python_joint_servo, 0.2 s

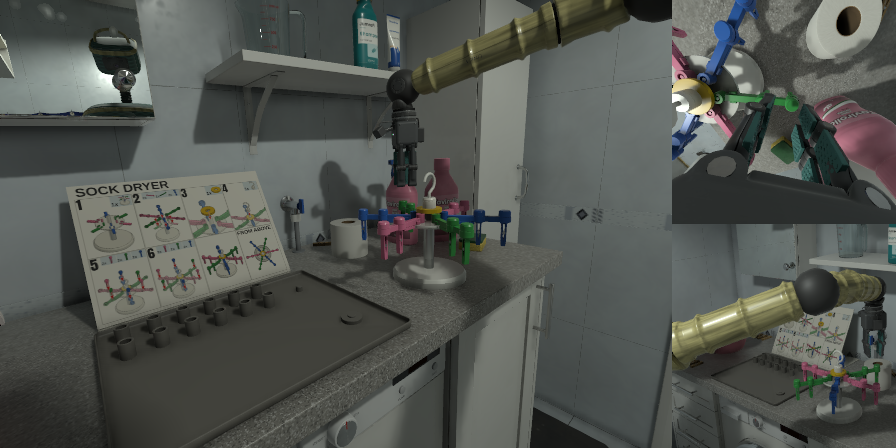R joints 122 50 45 76 114 77 -31, 847 -523 224, 0 -1 -100, 72 -69 1, 34. Torso joints 753. Base. Camera 326 224 307, 71 -66 -22, -69 -72 -5
arm.servo_j([2.122, 0.881, 0.781, 1.326, 1.982, 1.340, -0.543])
arm.gripper.move(0.034)
torso.move(0.753)
base.move(0.000, 0.000, 0.000)

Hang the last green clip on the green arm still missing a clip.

arm.servo_j([2.202, 0.903, 0.781, 1.390, 1.982, 1.394, -0.505])
arm.gripper.move(0.074)
